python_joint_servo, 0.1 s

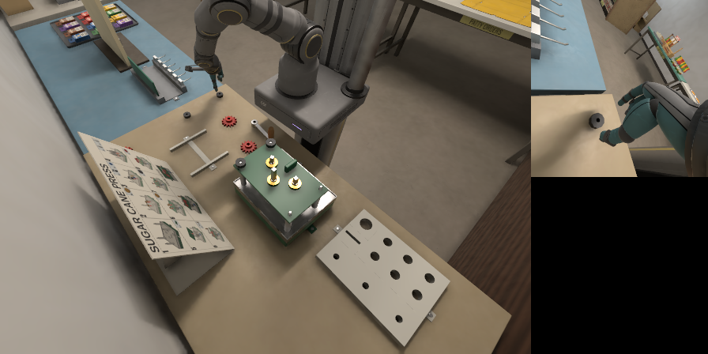R joints 7 51 -50 124 0 25 99, 166 -333 68, 0 0 -100, -82 -57 0, 37, tips 13 5 104, 13 73 106, 6 36 62. Torso joints 575. Base. Camera 654 456 718, -38 -40 -83, -71 70 -1
arm.servo_j([0.121, 0.885, -0.871, 2.162, -0.009, 0.432, 1.735])
arm.gripper.move(0.037)
arm.move_thumb(0.013, 0.005, 0.104)
arm.move_index(0.013, 0.073, 0.106)
arm.move_middle(0.006, 0.036, 0.062)
torso.move(0.575)
base.move(0.000, 0.000, 0.000)

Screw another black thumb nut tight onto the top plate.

arm.servo_j([0.155, 0.938, -0.834, 2.141, 0.017, 0.405, 1.748])
arm.gripper.move(0.038)
arm.move_thumb(0.012, 0.004, 0.104)
